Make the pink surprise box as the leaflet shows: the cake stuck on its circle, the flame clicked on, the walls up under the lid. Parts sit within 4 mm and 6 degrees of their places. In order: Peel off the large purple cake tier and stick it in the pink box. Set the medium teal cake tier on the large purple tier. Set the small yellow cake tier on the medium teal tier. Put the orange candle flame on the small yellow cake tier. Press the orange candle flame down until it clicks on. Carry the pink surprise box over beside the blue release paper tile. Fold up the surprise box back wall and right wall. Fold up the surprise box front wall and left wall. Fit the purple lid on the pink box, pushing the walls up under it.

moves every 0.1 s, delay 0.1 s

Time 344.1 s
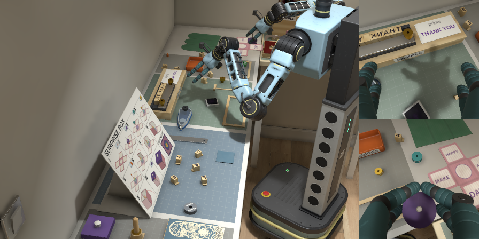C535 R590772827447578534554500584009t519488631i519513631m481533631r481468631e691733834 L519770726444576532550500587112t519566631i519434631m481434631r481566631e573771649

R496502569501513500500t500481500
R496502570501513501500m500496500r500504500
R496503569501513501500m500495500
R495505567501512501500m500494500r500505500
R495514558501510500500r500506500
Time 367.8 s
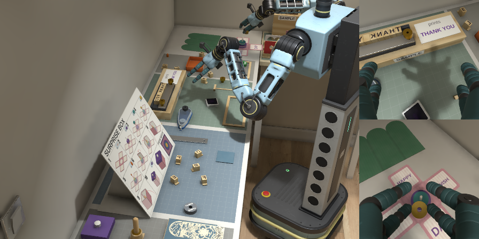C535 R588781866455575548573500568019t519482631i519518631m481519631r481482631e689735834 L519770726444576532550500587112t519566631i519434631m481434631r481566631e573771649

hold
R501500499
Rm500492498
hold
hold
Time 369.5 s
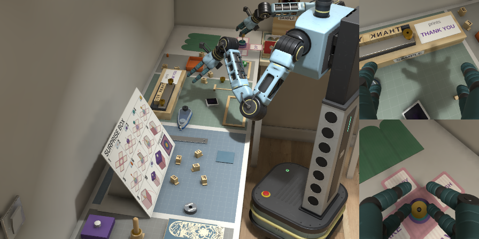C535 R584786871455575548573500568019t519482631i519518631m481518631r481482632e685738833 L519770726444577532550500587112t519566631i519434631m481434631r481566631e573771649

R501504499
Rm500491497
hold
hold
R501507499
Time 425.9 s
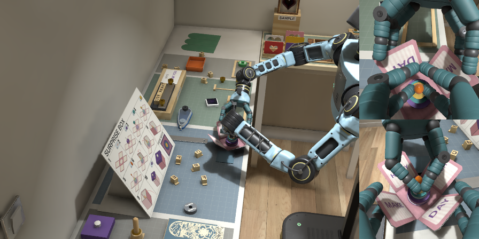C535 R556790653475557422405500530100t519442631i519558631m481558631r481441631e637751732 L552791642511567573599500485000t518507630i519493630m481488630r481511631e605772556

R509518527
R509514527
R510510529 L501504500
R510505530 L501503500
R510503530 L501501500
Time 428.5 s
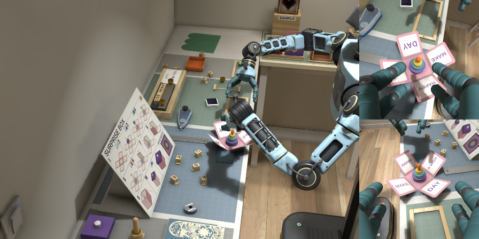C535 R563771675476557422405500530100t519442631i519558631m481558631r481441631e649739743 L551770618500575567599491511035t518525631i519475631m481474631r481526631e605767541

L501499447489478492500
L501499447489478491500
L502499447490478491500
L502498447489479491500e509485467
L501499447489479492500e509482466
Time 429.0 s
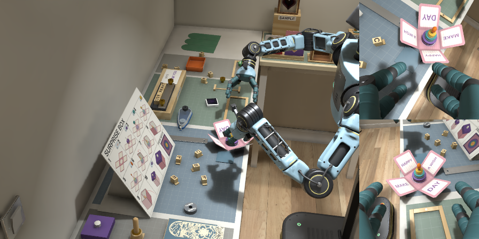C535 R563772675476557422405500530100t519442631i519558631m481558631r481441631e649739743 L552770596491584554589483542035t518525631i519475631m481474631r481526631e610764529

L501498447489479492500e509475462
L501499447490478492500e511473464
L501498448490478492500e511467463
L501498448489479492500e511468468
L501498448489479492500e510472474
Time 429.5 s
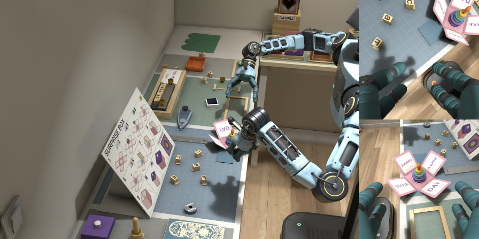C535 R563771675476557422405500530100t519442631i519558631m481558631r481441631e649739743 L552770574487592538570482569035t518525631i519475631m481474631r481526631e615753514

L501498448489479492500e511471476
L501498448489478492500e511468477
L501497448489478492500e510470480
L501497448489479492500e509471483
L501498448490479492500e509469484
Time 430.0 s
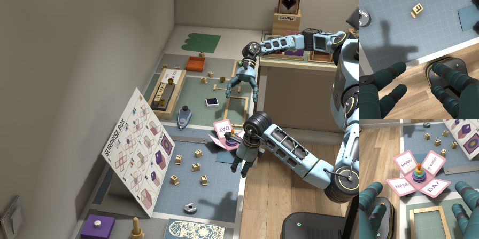C535 R563772675476557422405500530100t519442631i519558631m481558631r481441631e649739743 L552769552489597520544487589035t518525631i519475631m481474631r481526631e620741505

L501498448490479492500e508469486
L501498448489478492500
L501498448489478492500
L501498451490480492500
L501498464492486494500
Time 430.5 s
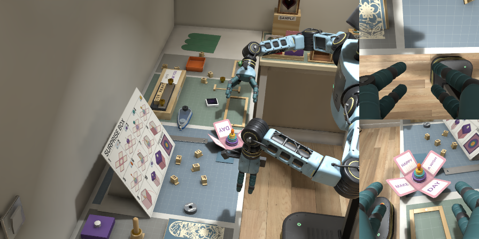C535 R563771675476557422405500530100t519442631i519558631m481558631r481441631e649739743 L552769531497600504514496599035t518525631i519475631m481474631r481526631e622731500

L502499481495492497500
hold
hold
hold
hold
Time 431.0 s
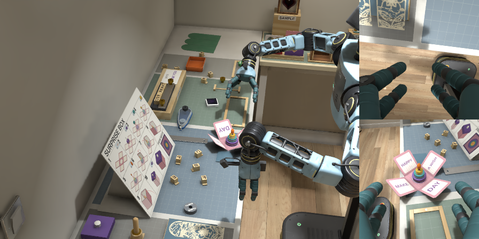C535 R563771675476557422405500530100t519442631i519558631m481558631r481441631e649739743 L552769526500600500507500600035t518525631i519475631m481474631r481526631e622730500

hold
R501499500
L501500501
R501499501
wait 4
B501505497
B503513492
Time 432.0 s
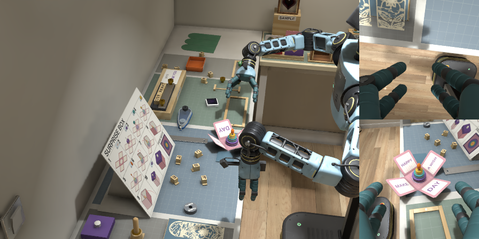C535 R563771675475557422405500530100t519442631i519558631m481558631r481441631e649739742 L552769526500600500507500600035t518525631i519475631m481474631r481526631e622731500

B506522485
R500499496 B508531479
B511539473
B513547468
B515553464
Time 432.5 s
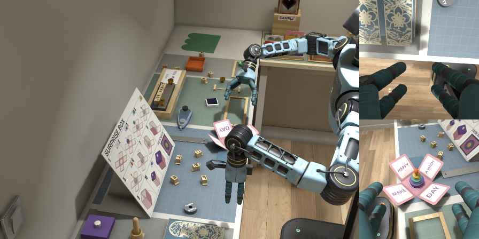C535 R560771668469557424408500538100t519442631i519558631m481558631r481441631e651739728 L537769521500600500515501599035t518525631i519475631m481474631r481526631e604731489

B516559460
B517562457
B518565455
B519567454
B520568454
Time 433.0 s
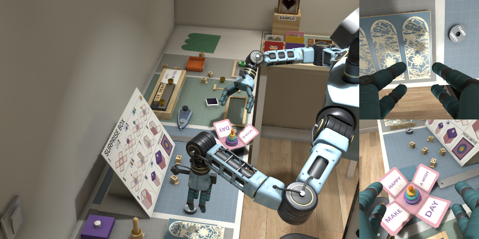C535 R553771654458557430415500552100t519442631i519558631m481558631r481441631e653739700 L507769513500600500531500595035t518525631i519475631m481474631r481526631e569731471

B519567455
B518564456
B517561458
B516556461
B514550466
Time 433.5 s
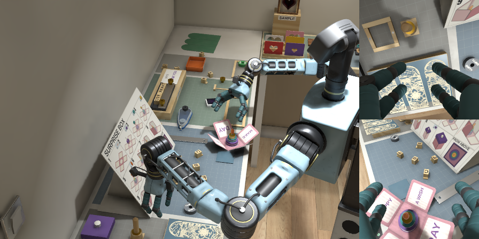C535 R544771642447558438424500565100t519442631i519558631m481558631r481441631e650739672 L476769509500600500545500589035t518525631i519475631m481474631r481526631e531731459

B512543471
B509536476
B507528481
L503498500 B505519487
B502509494
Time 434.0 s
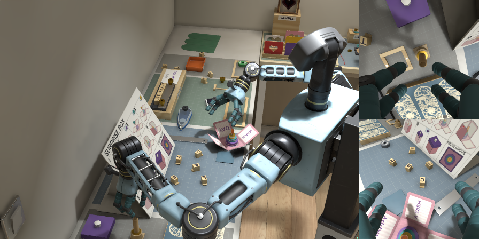C535 R538771636442558442429500571100t519442631i519558631m481558631r481441631e647738657 L460769510500600500552500585035t518525631i519475631m481474631r481526631e510731455

hold
hold
hold
hold
hold
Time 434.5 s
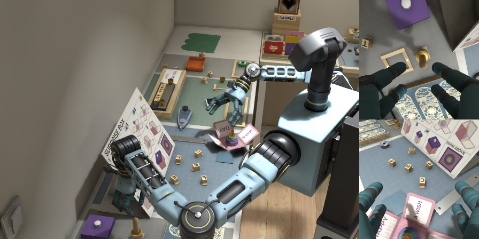C535 R539771637442557442429500571100t519442631i519558631m481558631r481441631e646739657 L460768510500600500553500585035t518525631i519475631m481474631r481526631e510731455

hold
hold
hold
L479500505
L457501511e476515538
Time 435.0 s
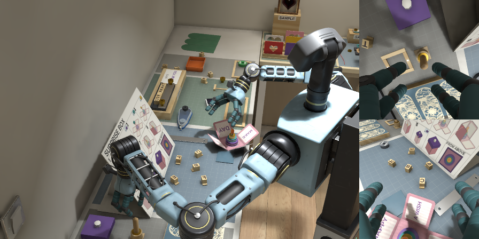C535 R539771636442557442430500571100t519442631i519558631m481558631r481441631e646739657 L459769510500600500552500585035t518525631i519474631m481474631r481526631e509732455

L440504517e469515553
L439509518
L453522514500501501500
L470535509
L485545504
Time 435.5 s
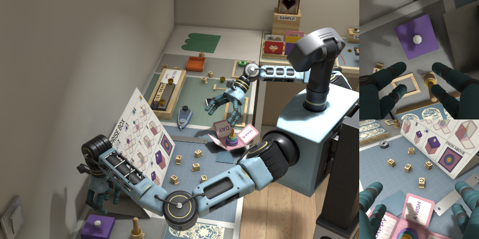C535 R538771637442558442430500571100t519442631i519558631m481558631r481441631e646738657 L437775516501600500553499585035t518525631i519474631m481474631r481526631e499737474

L494547501
L499535500
L501520500
hold
hold
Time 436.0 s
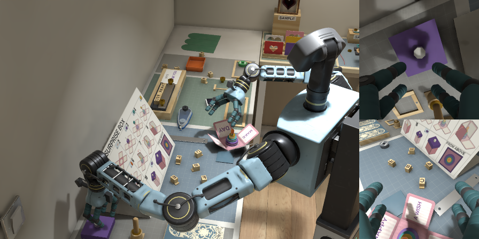C535 R538771636442557442430500571100t519442631i519558631m481558631r481441631e646739657 L436788516500600500553500585035t518525631i519474631m481474631r481526631e500741475

hold
L498508502
L495517504
L495524504500501500500
L497524503
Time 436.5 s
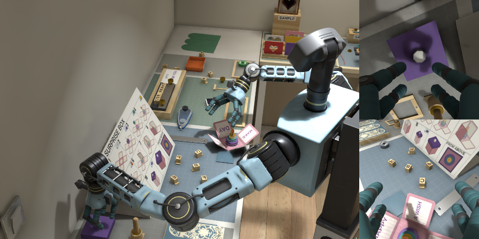C535 R538771636442557442430500571100t519442631i519558631m481558631r481441631e646739657 L434792517500600500553500585035t518525631i519474631m481474631r481526631e500742478

L499520501
L501515500
hold
L501504499
hold
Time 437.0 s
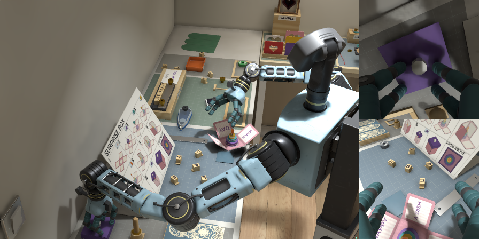C535 R539771636442557442430500571100t519442631i519558631m481558631r481441631e646739657 L434798517500600500554500584035t518525631i519474631m481474631r481526631e501744479

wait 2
Lt500495500i500505500m500504500r500495500
hold
Lt500495500i500505500m500504500r500495500
Lt500495500i500505500m500504500r500495500
Lt500495500i500505500m500504500r500495500
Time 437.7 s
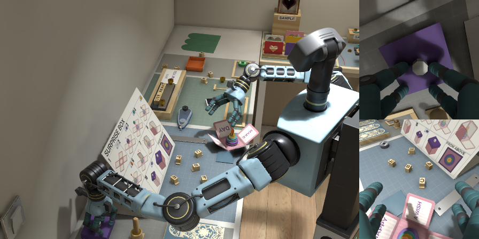C535 R538771636442557442430500571100t519442631i519558631m481558631r481441631e646739657 L434798517500600500554500584025t518520631i519479631m481478631r481521631e501744479

Lt500495500i500505500m500504500r500495500
Lt500501500i500505500m500504501r500495500
Li500501500m500504501r500495500
L501500500m500504500r500495500
Lm500505500r500495500
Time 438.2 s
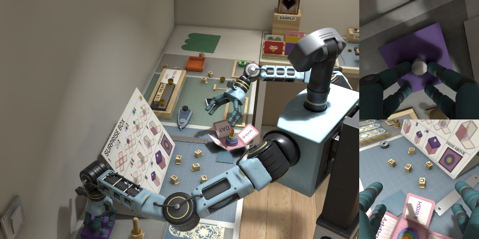C535 R539771636442557442430500571100t519442631i519558631m481558631r481441631e646739657 L434798517500600500554500584021t518519631i519482631m481484631r481514631e500744479

Lm500506500r500495500
Lm500505500r500495500
Lm500505500r500495500
Lm500506500r500495500
Lr500496500
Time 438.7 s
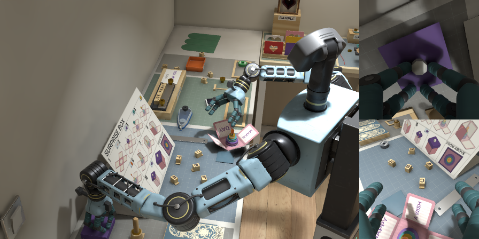C535 R539771636442557442430500571100t519442631i519558631m481558631r481441631e646739657 L434798517500600500554500584021t518519631i519482631m481490631r481508631e500744479

Lm500505500
Lt500488496i500518493m500516492r500484492
Lt500477489i500533482m500530479r500470479
Lt500470483i500542471m500539467r500461466
Lt500472484i500540472m500537468r500462467
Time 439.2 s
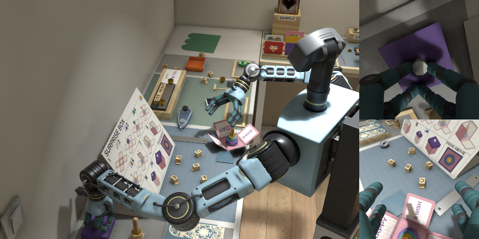C535 R538771637442557442430500571100t519442631i519558631m481558631r481441631e646739657 L434798517500600500554500584015t518516630i519485630m481495630r481504630e500744479

Lt500473485m500537469r500463468
hold
hold
L502487499
L502473498
L502457497
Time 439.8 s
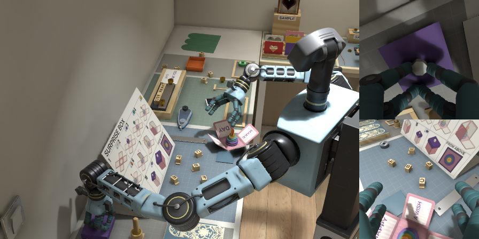C535 R538771637442557442430500571100t519442631i519558631m481558631r481441631e646739657 L434795517500600500554500584015t518516630i519485631m481495630r481504630e500743478

L503448496
L504443496
L506442495e495480495
L516445494500501500500e499480486
L528450491501503500500e505478473
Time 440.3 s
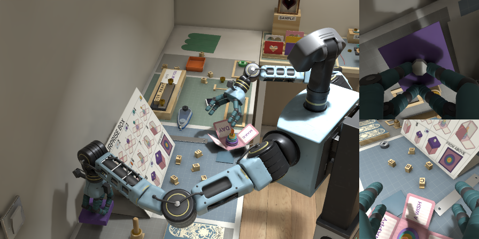C535 R538771637442557442429500571100t519442631i519558631m481558631r481441631e646739657 L436773516499600501554500584015t518516630i519485631m481495630r481504630e499736475

L544464489503505499500e515479458
L557478487504506499500e524475447
L566489486505507498500e533462440
L570494488505508498500
L570495494506511497500
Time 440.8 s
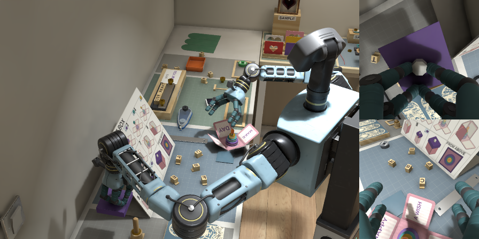C535 R538771636442557442429500571100t519442631i519558631m481558631r481441631e646739657 L457764511499600505561497579015t518516630i519485631m481495630r481504630e509723453

L567497503508514497500
L555498516510517497500t500474486i500541471
L540499526512519497500
L525500535513520497500
L515500539513521497500
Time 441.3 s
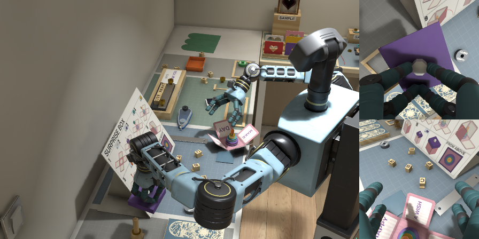C535 R539771637442557442430500571100t519442631i519558631m481558631r481441631e646739657 L477763518503598517577486562015t518516630i519485630m481495630r481504630e519704446

L510500542513521497500
L508499543513521498500
L507499544513520498500
L507500544513520498500
L507500544513521499500e479543530
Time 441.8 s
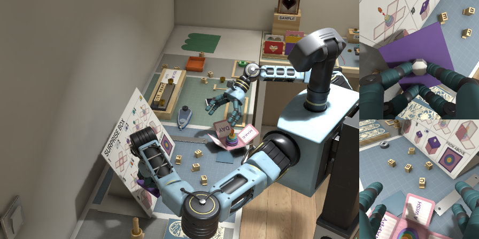C535 R538771636442558442430500571100t519442631i519558631m481558631r481441631e646739657 L480763536514594532591475534015t518516630i519485630m481495630r481504630e510722453

L507500544513521499500
L507499544513521499500
L507499544512520499500
L507499544513520499500
L507500544513521499500
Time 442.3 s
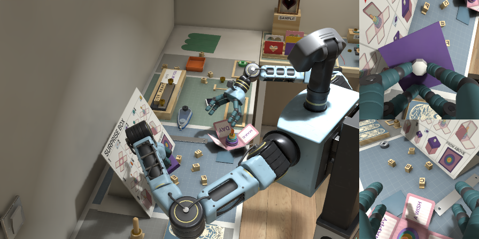C535 R538771636442558442430500571100t519442631i519558631m481558631r481441631e646739657 L483763554527587541595470501015t518516630i519485630m481495630r481504630e503736467

L507499544513521499500
L507500544513521499500
L507499544513520499500
L507500544512520499500
L506499544512520499500
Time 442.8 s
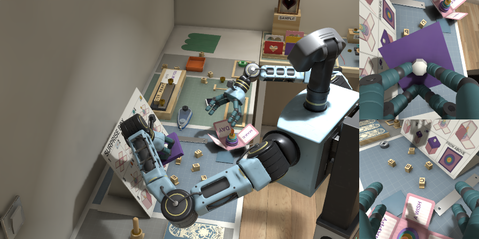C535 R539771637442558442430500571100t519442631i519558631m481558631r481441631e646739657 L485762573542578546590471468015t518516630i519485630m481495630r481504630e499744485

L506500542512519499500
L505499530509514499500
hold
hold
hold
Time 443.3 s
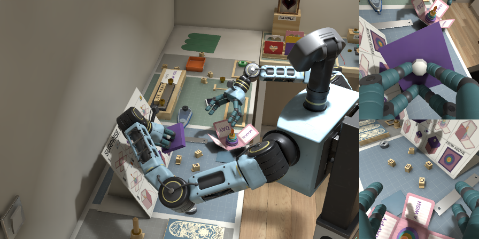C535 R539771637442557442430500571100t519442631i519558631m481558631r481441631e646739657 L487762584551573545582474449015t518516630i519485630m481495630r481504630e498746497

L501499499
hold
B499498501
B498492505
B496483512
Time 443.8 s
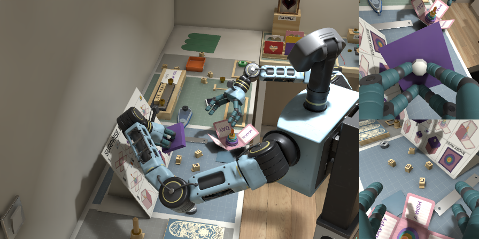C535 R539771637442558442429500571100t519442631i519558631m481558631r481441631e647739658 L487762584551573546582474449015t518516630i519485630m481495630r481504630e499746497

B494473518
B492463524
B491455529
B490449534
B488443538
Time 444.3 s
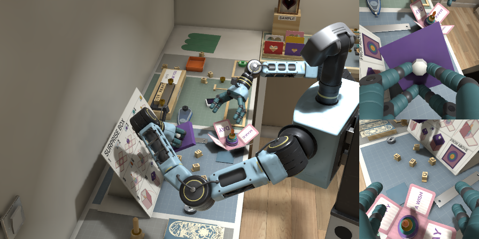C535 R545771643448557437423500564100t519442631i519558631m481558631r481441631e651739674 L499762586546573550587474457015t518516630i519485630m481495630r481504630e518746501

Lt500474487i500541470 B487438541
B487434544
B487432545
B486430546
B486431545
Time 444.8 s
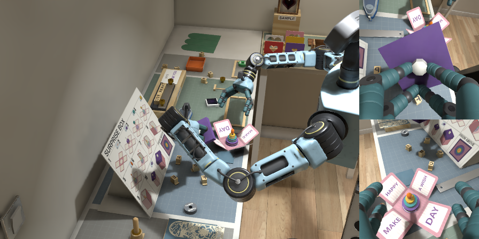C535 R554771656459557429414500551100t519442631i519558631m481558631r481441631e654739703 L518762592538573557592474472015t518516630i519485630m481495630r481504630e550746511

B487432545
B488436543
B488440540
B488446536
B490452532
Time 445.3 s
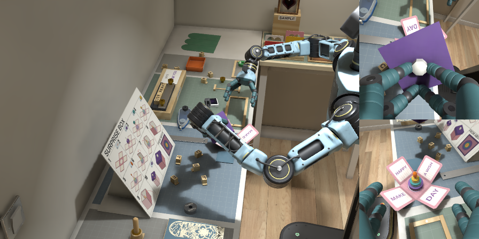C535 R561771669470557424407500537100t519442631i519558631m481558631r481441631e652739730 L535762601529573562596474486015t518516630i519485630m481495630r481504630e579746525

B491459527
B493467521
B495477515
B497486509
hold
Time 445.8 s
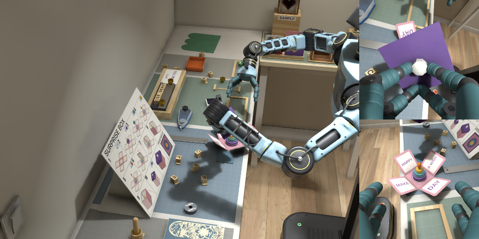C535 R564771676475557422405500530100t519442631i519558631m481558631r481441631e650739743 L542762606524573564596474493015t518516630i519485630m481495630r481504630e592746533

hold
hold
hold
hold
R501513495500501500500t500503500i500496500m500496500r500503500 L501513501
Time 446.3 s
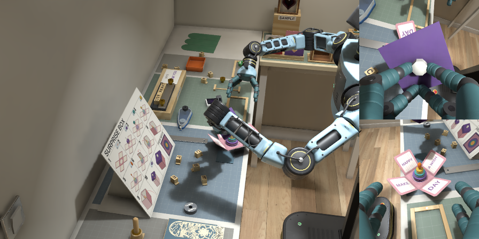C535 R564771676475557422405500530100t519442631i519558631m481558631r481441631e650739744 L542762605524573564596474493015t518516630i519485630m481495630r481504630e592746533

R500527489500503500500t500504501i500493502m500494502r500506502 L500527500
R500538485500504500500t500511501i500483502m500484502r500516502 L499539500
R500541485500504501500t500504501i500494501m500494501r500506501 L498542500
R501539488t500509501i500487501m500486501r500514501 L499543500
R501536493t500496500i500507499m500507499r500494499 L499540501
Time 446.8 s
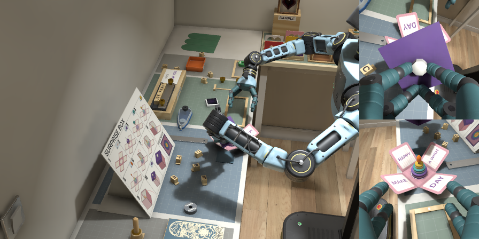C535 R563785671472557423406500534080t519450632i519546632m481547632r481452632e650744741 L541776606525573564596474492015t518516630i519485630m481495630r481504630e594750534

R502533496500501500500t500496499 L500529500
R501530499
R501521499i500505499
L501501500
hold
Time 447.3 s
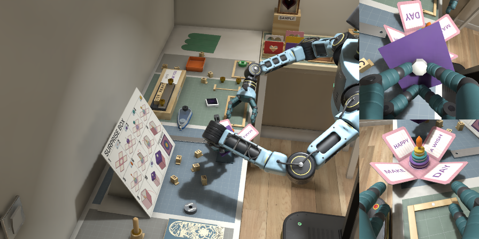C535 R563796670471557423406500535091t519446631i519553631m481554632r481446632e650748739 L541783606524573564596474493015t518516630i519485630m481495630r481504630e595752535

Lt500475488i500541469
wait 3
L501499499
hold
hold
R501501499507500497500 L502503501
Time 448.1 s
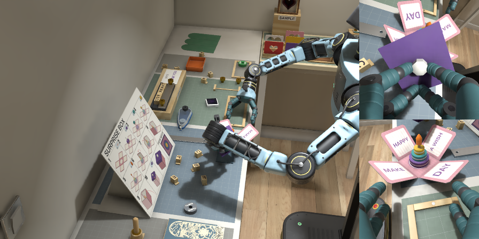C535 R563796670471557423406500535091t519446631i519554631m481554632r481446632e650748739 L541783606524573564596474493015t518516630i519485630m481495630r481504630e595752535

R501502499513500495500 L503507504
R501503499518500493500 L504511507
R500503499520500493500 L504513508
R500504498520500492500 L504513508
R499504497520500493500 L505511508
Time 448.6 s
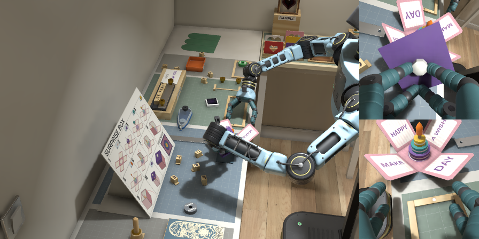C535 R563797670476573436406500535091t519446631i519554631m481554632r481446632e644745739 L542787608524573564596474493015t518516630i519485630m481495630r481504630e596754536

R498504494515500495500 L505507508
R497503491 L504503507
R497501489498500501500 L504498508502500500500
R497497489489500504500 L504495508503500500500
R497495490483500506500 L505493509504500499500
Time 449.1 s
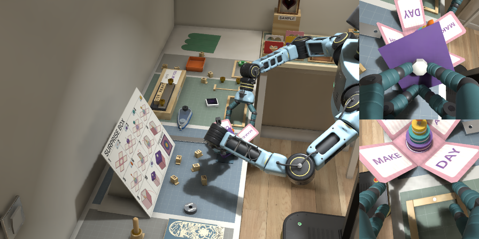C535 R562799667480582446406500535091t519446631i519554631m481554632r481446632e639746736 L543789611524572565596474492015t518516630i519485630m481495630r481504630e596755537

R498495491481500507500 L505493510504500499500
R497495490481500508500 L505493510
R496495490482501507500 L505492511500500500500
R496494488486501506500 L506492512498500501500
R496494487490501504500 L506491513496500502500
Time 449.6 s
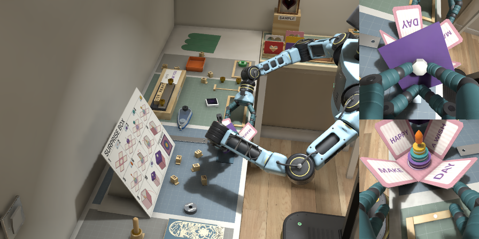C535 R561797663473563427406500535092t519446631i519554631m481554632r481446632e644750736 L545787616525570567596474492015t518516630i519485630m481495630r481504630e596756538

R496495486494500503500 L506491513494500502500
R495496485 L506490513494500502500
R495498484 L506490513493500502500
R494500483 L507490513494500503500
R495502483 L506491513494500503500
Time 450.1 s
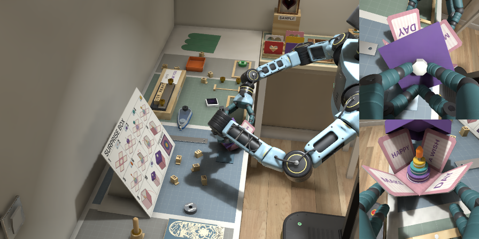C535 R558795657471557423406500535092t519446631i519554631m481554632r481446632e641753733 L547783621523576561597476494015t518516630i519485630m481495630r481504630e593754541

R495504484 L507492513494500503500
R496505484 L506493513494500503500
R495506485e489502492 L506493512494500503500
R496506486 L506495512493500502500
R496507488 L506495512494500502500
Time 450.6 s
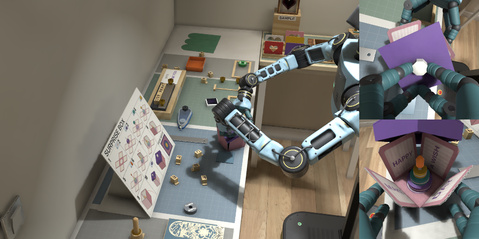C535 R556797651471557423406500535092t519446631i519554631m481554632r481446632e637754730 L549780626520582554598479496015t518516630i519485630m481495630r481504630e591752544

R497505489 L505497510495500502500
R497503490 L504497509496500502500
L503498505
hold
hold
